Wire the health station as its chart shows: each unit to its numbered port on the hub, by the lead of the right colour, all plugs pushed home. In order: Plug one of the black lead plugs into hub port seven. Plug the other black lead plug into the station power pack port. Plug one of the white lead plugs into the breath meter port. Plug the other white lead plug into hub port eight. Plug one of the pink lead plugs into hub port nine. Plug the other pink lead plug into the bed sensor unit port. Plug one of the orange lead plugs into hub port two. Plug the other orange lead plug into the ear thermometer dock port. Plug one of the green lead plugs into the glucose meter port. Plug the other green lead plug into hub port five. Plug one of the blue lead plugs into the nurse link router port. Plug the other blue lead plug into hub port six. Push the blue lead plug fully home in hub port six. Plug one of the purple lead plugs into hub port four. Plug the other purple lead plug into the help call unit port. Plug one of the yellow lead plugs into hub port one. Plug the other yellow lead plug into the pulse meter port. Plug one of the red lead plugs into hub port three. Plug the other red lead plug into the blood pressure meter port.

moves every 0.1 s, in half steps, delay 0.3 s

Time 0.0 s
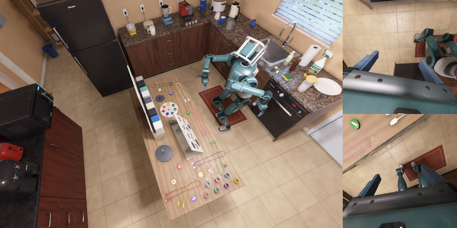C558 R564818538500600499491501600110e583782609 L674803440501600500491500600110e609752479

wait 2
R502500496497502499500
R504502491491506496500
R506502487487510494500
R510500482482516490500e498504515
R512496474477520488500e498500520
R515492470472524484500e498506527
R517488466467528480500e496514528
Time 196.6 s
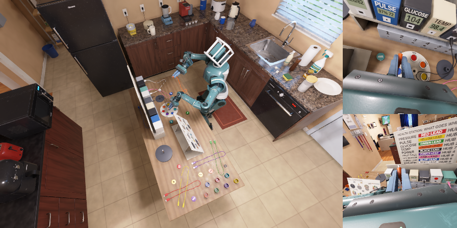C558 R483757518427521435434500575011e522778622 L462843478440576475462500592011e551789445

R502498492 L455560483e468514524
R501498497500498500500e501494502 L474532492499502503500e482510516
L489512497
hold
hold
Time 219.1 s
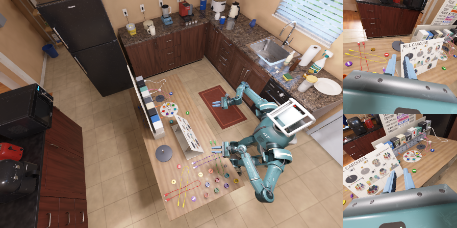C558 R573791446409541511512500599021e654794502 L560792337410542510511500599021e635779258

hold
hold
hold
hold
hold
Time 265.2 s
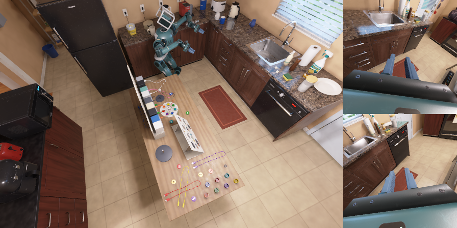C558 R545792659584543468464500407027e442766627 L584791762585541467464500407027e533776855

B489493498
B478487497
B468480495
L495496499 B460475494
B453471493
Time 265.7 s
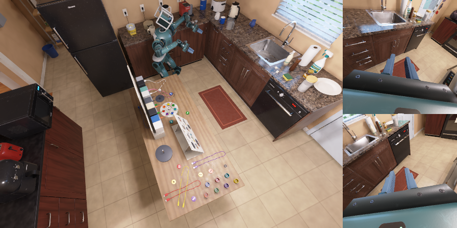C558 R540792658584543468465500406027e436766626 L578792761585541467464499407027e525776854

B448469493
B447468492
B448468492
B450469493
B454472494
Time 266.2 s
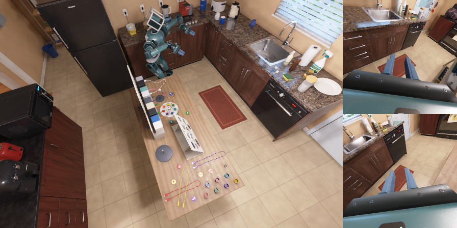C558 R506792650584543466462500407027e402766621 L547791752584541465462500408027e498776846

B462476494
B470481495
R504502500 B480488497
B491495499
B495496500
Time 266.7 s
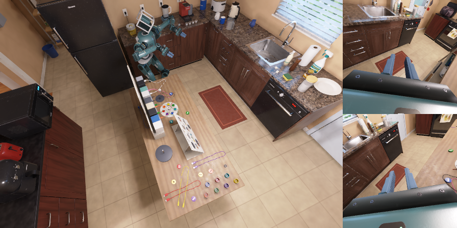C558 R476792643583543464460501408027e372766616 L520791744584541463460500408027e473776839

B488491501
B477483502
B466476503
B459471503
B457469503
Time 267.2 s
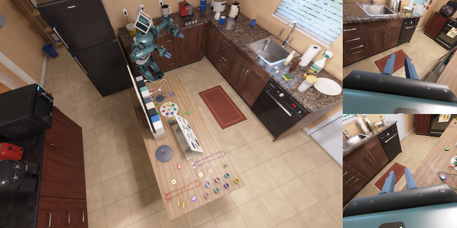C558 R469792641583543464460500408027e363766615 L512792743583541463460499408027e464776838

B459470503
B463473503
B470479502
B481487502
B492494501
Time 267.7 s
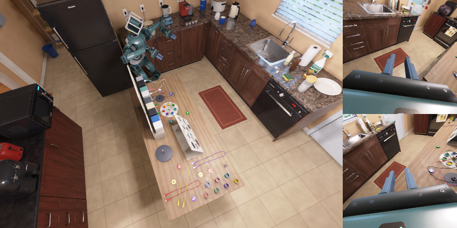C558 R442792637583543465461500408027e338766609 L484791738584541464461500408027e436776833

B498498501
B498498501
B496495503
B493491504
B490488506
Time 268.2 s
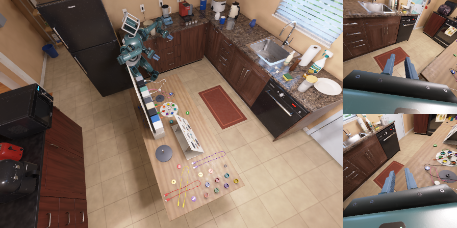C558 R436792636583543465462500408027e332766607 L478791738584541465461499408027e429776832

B487486507
B485484508
B483481509
B481479510
B480477511
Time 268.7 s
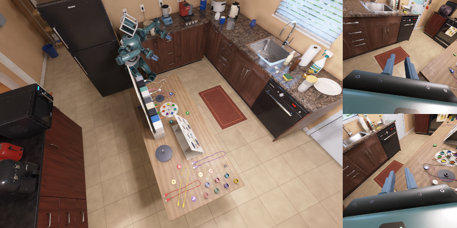C558 R431792634584543467464500407027e327766603 L470791737585541466463499407027e419776830

B479475513
B477473514
B475471514
B473469515
B471467516
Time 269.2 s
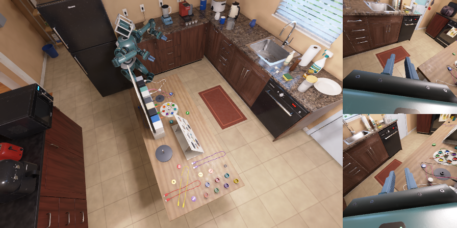C558 R420792631586543471468500405027e318766595 L454791735586541470468499405027e399776826

B471467517
B470465518
B469463518
B467462518
B467462519
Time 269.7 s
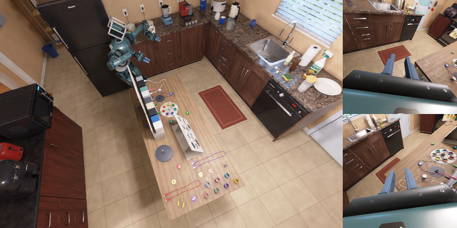C558 R405792625587543477474500403027e305766583 L433791732588541476474499403027e371776819

B466461520
B467461519
B466460520
B466460520
B465461520
